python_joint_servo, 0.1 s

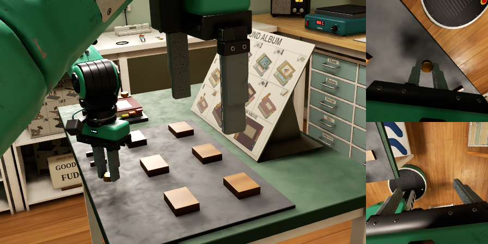R joints 170 50 -131 93 -45 115 -145, 411 -374 333, 0 0 -100, 0 -100 0, 110. L joints 137 28 -113 126 126 -70 118, 389 73 47, 0 0 -100, -58 82 0, 24. Torso joints 371. Camera 234 -752 474, 35 86 -36, 92 -40 -6
right.servo_j([2.964, 0.881, -2.282, 1.618, -0.777, 2.010, -2.533])
right.gripper.move(0.110)
left.servo_j([2.393, 0.489, -1.978, 2.191, 2.196, -1.224, 2.053])
left.gripper.move(0.024)
torso.move(0.371)

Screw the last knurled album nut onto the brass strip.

right.servo_j([2.965, 0.880, -2.282, 1.618, -0.776, 2.010, -2.532])
left.servo_j([2.454, 0.574, -1.984, 2.167, 2.251, -1.309, 2.015])
left.gripper.move(0.000)
